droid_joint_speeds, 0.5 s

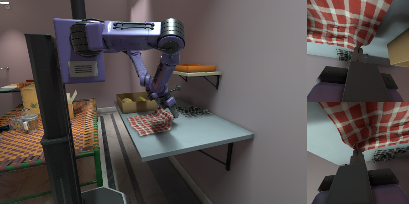R joints 94 31 49 111 -123 -65 -58, 505 -120 874, 52 0 -85, -1 100 0, 3. L joints 98 20 46 107 -118 -63 -52, 505 82 873, 52 1 -86, 0 100 1, 2. Torso joints 841. Base. Camera 57 -903 1191, 36 90 -26, 93 -37 -1

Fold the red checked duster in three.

[-0.26, 0.02, -0.10, 0.31, -0.64, -0.82, 0.81, 0.99, -0.23, -0.03, -0.09, 0.31, -0.50, -0.93, 0.88, 1.00, 0.002, 0.000, 0.000, 0.000]
